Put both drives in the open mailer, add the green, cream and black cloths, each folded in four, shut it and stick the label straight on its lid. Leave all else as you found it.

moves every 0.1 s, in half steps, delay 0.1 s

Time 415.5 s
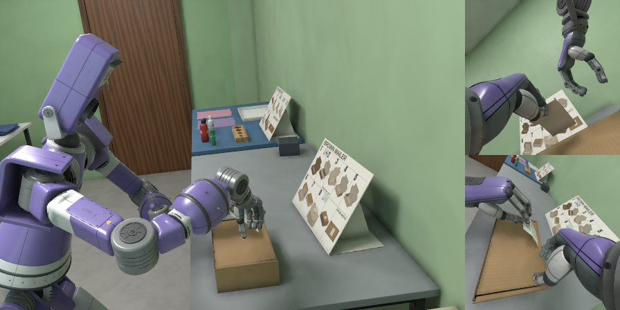C519 R498652518500600500543500590039t515520624i521573626m504574625r488574622e437615444 L486649546588547510454588495000t515458624i520448625m505447625r488452621e403657610

B498492500
B498494500
B499496500
hold
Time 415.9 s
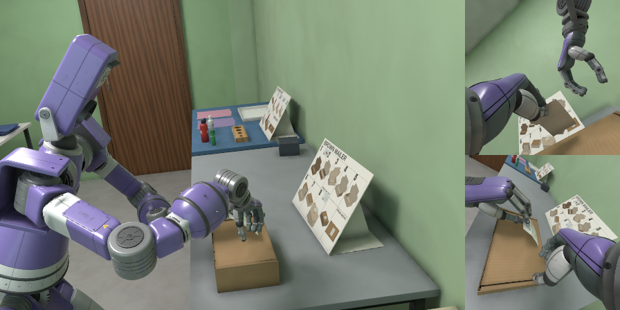C519 R497651514500600500543500590039t515520624i521573626m504574625r488574622e437615440 L485649542588547510454588495000t515458624i520448625m505447625r488452621e402657606

hold
hold
hold
hold
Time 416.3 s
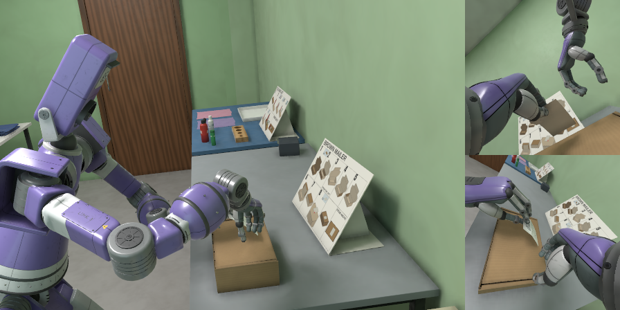C519 R497652514500600500543500590039t515520624i521573626m504574625r488574622e437615440 L485649542588547510454588495000t515458624i520448625m505447625r488452621e402657606

L501504502
L502510504500502500500
L503516507
L504520509500504500500
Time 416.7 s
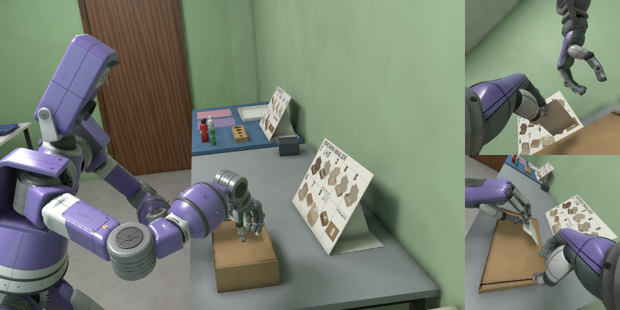C519 R497651514500600500543500590039t515520624i521573626m504574625r488574622e437615440 L485650542588547510454588495000t515458624i520448625m505447625r488452621e402657606

L504522509
L504522509500504500500
L503518507
L502512505500502500500
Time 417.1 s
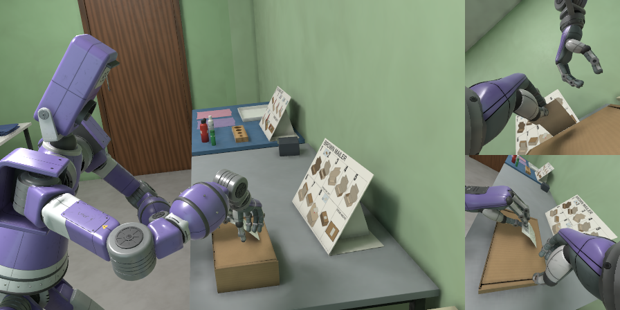C519 R497651514500600500543500590039t515520624i521573626m504574625r488574622e437615440 L486655544588547508454588496000t515458624i520448625m505447625r488452621e401657608

L501506502
hold
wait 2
L500502500
L500506500
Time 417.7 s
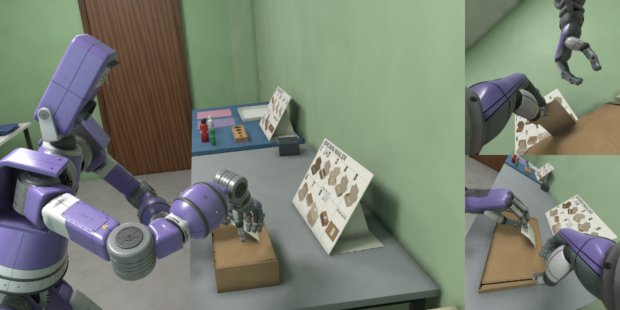C519 R497651514500600500543500590039t515520624i521573626m504574625r488574622e437615440 L486656544588547507453588496000t515458624i520448625m505447625r488452621e400656609

L497510499
L495512498499500503500
L493512499500500504500
L488512499500500504500
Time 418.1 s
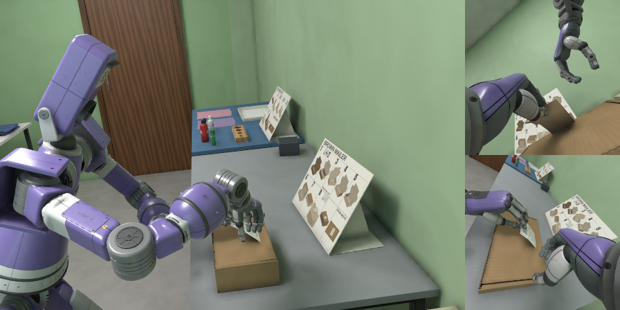C519 R497651514500600500543500590039t515520624i521573626m504574625r488574622e437615440 L486658544588547507453588496000t515458624i520448625m505447625r488452621e399657609

L488514499500500504500
L488514499499500507500
L491514500499500507500
L494512501499500507500
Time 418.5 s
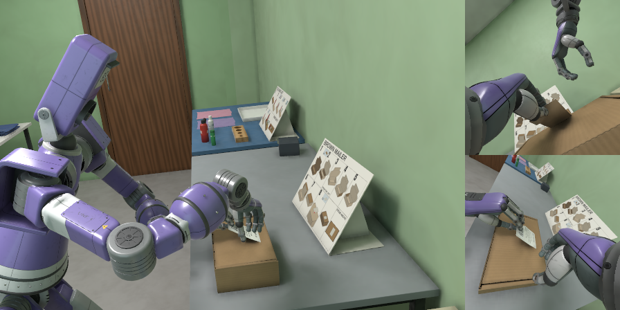C519 R497651514500600500543500590039t515520624i521573626m504574625r488574622e437615440 L483661544586551507449586496000t515458624i520448625m505447625r488452621e398658609

L494512501499500507500
L496512500499500507500
L496512500501500508500
L497512499501500508500
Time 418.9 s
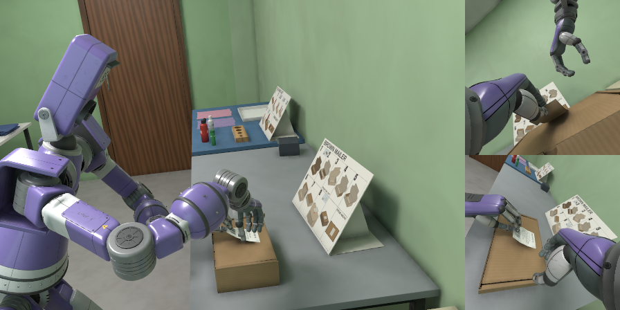C519 R497651514500600500543500590039t515520624i521573626m504574625r488574622e437615440 L482664544583555506445583495000t515458624i520448625m505447625r488452621e397658609

L497512499499500507500
L497510499498500505500
L498506501500500504500
L500504500
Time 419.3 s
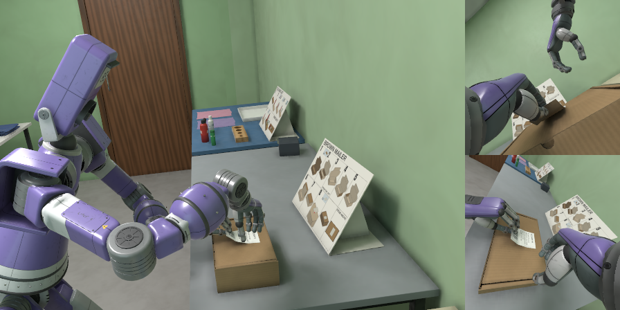C519 R497651514500600500543500590039t515520624i521573626m504574625r488574622e437615440 L481666544581559506441581495000t515458624i520448625m505447625r488452621e396658609

hold
hold
hold
R502502510498500501500
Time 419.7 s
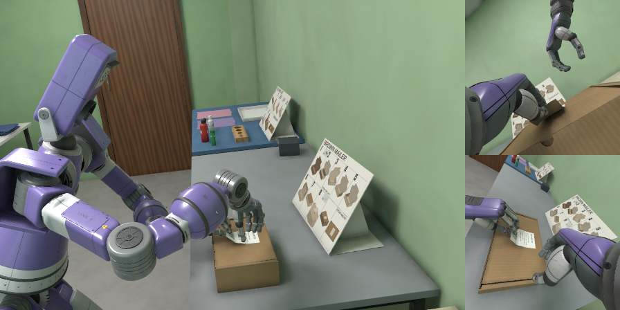C519 R497651514500600500543500590039t515520624i521573626m504574625r488574622e437615440 L481666544580560506440580495000t515458624i520448625m505447625r488452621e396658609

R503504521496502502500
R505508535493502503500
R505512544491504504500
R506518552491504504500
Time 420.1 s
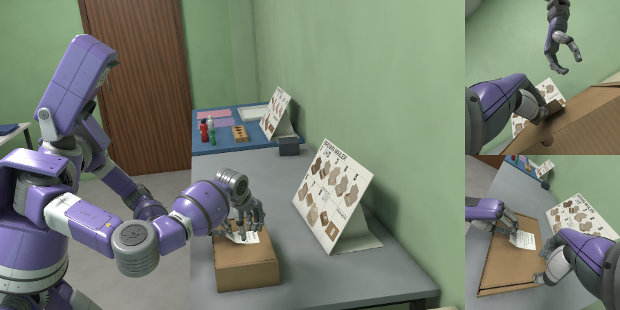C519 R498652517498600498544503590039t515520624i521573626m504574625r488574622e439615444 L481666544580560507440580495000t515458624i520448625m505447625r488452621e396658609

R503524556489506505500
R503528556487506506500
R503532556487506506500
R499536551491504504500
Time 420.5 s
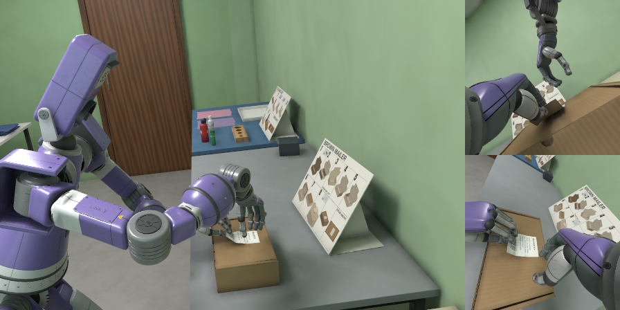C519 R499657528494599490547512588039t515520624i521573626m504574625r488574622e444615455 L481666544580560507440580495000t515458624i520448625m505447625r488452621e396658609

R497536547495504502500
R496538539496504502500
R494536531 Li501509496
R496532520500502500500
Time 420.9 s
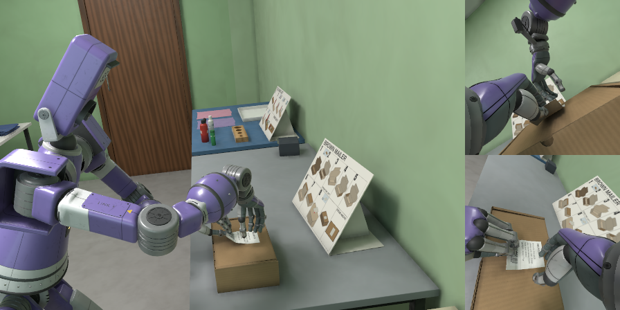C519 R498664537491598485549517585039t515520624i521573626m504574625r488574622e446617466 L481666544580560507440580495000t515458624i520448625m505447625r488452621e396658609

R500524509
Li499508497
R500504500
hold
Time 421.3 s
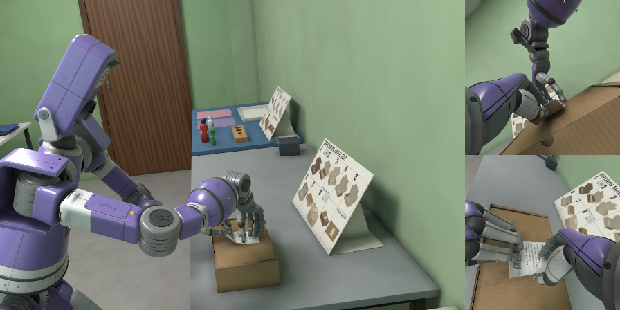C519 R498669540491598485550518585039t515520624i521573626m504574625r488574622e446620468 L481666544580560507440580495000t515458624i522448625m505447625r488452621e396658609

R500500500
hold
R500502500
R500504500
R500506500
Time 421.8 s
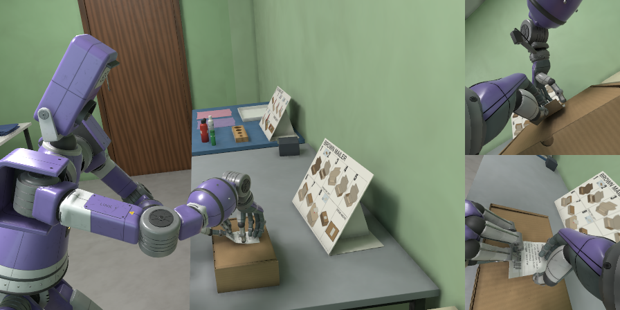C519 R498670540491598485550517585039t515520624i521573626m504574625r488574622e446620468 L481666544580560506440580495000t515458624i521447625m505447625r488452621e396658609

L500500500
R500504500i500501500
hold
hold
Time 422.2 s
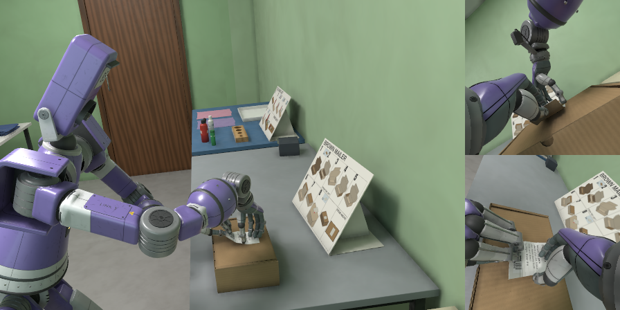C519 R498670540491599485550517585038t515520624i521572625m504574625r488574622e446620468 L481666544580560506441580495000t515458624i521447625m505447625r488452621e396658609

Lt501495499i500504499m500502499
Ri500502500 Lt499500500i500501500m500501500
Lt500501500i500499500m500499500r500499500
Ri500503500 Lt500502500i500498500m500498500r500498500
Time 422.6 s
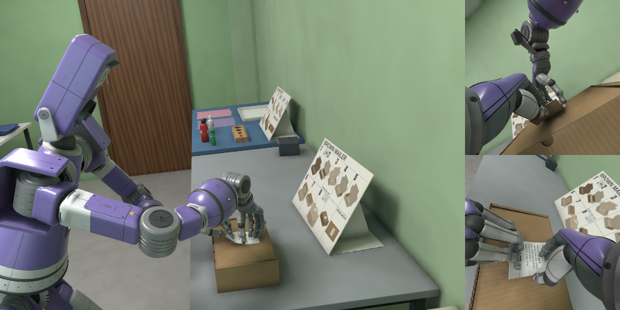C519 R498670540491599485550517585038t515520624i521572625m504574625r488574622e446620468 L481666544580560506440580495000t515459624i521447626m505446625r488452621e396658609

Lt500502500i500497500m500497500r500497500
Lt500503500i500497500m500497500r500496500
Ri499503500 Lt500508500i500494500m500494500r500489500
Lt500509500r500490501
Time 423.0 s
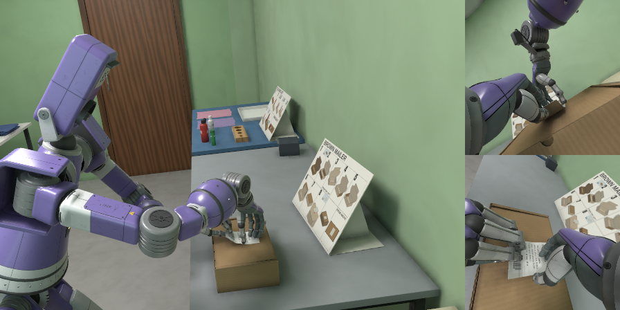C519 R498670540491599485550517585038t515520624i521573625m504574625r488574622e446620468 L481666544580560506440580495005t515463624i521443626m505443625r488447621e396658609

Lt500508500i500496500r500492501
Ri500503501m500500501 Lt500506500i500498500
hold
hold
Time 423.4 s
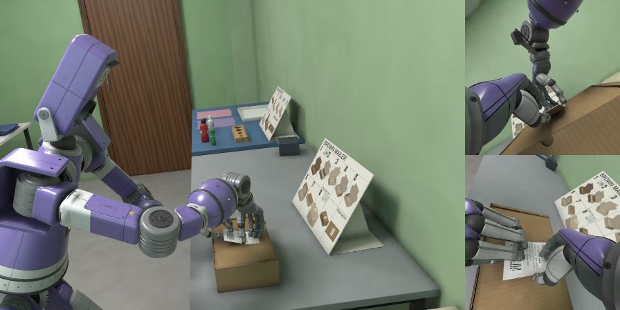C519 R498670540491599485550517585038t515520624i521573625m504574625r488574622e446620468 L481666544580560507441580495017t515471624i521439626m505439625r488439622e396658609

Lt499500500m499500501
Lt499499500
Lt499498500m499500500
Ri501503501 L497500499t499497500
L494500501499500503500
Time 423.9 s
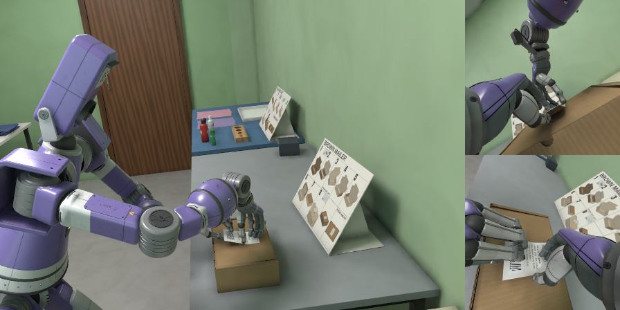C519 R498670540491599485550517585039t515520624i521573625m504574625r488574622e446620468 L481666544580560506441580495017t515471624i521439626m504439626r488439622e396658609

L487498499t499498500e501496506
L479496498499500503500t500498499
Ri500504500 L472496497500500504500
L468498497
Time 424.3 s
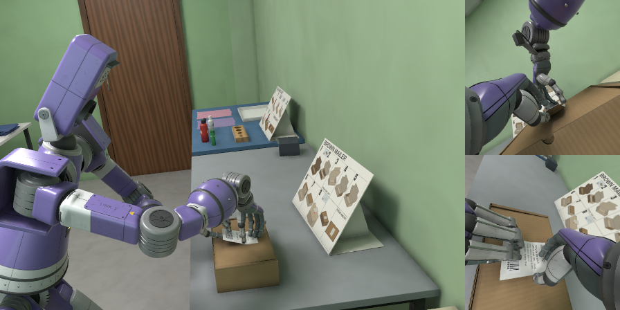C519 R498670540491599485550517585039t515520624i522573626m504574626r488574622e446620468 L479666544579561506440580495014t514468624i521439626m504439625r488439622e396658610

L468496497500500504500
L473496499500500504500t500500501
Ri499502500 L480498500t500501501
L484498498501500502500
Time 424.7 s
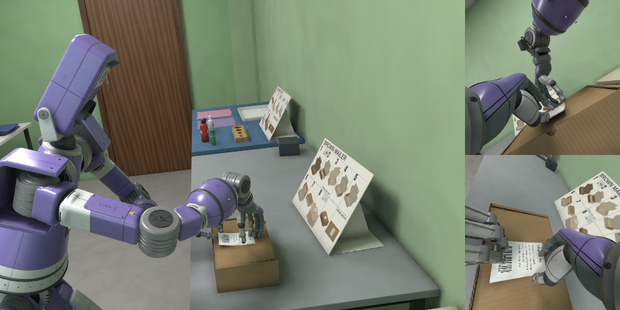C519 R498670540491599485550517585039t515520624i522574625m504574626r488574622e446620468 L473666543577563506437577495013t515467624i521439626m504439625r488439622e393659610

L490500498
hold
hold
R501502497m500499500 L497498508499500503500t500502500i500498500m500497500r499497500
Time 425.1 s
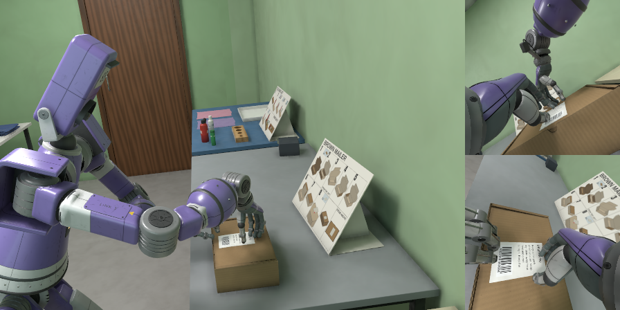C519 R498670540491599485550517585039t515520624i521574625m504574625r488574622e446620468 L470665543577564506436577495014t515468625i521439626m504439625r488439622e392659611

R501500497i500501501 L491494519t500508500i500492500m500492500r499491500
R499498498 L488492532500502504500t500513500i500487500m500487500r500488500
R498496501500502500500 L485492540500504504500r500490500
R496496502500504500500m500501500 L485492544500504504500r500494500
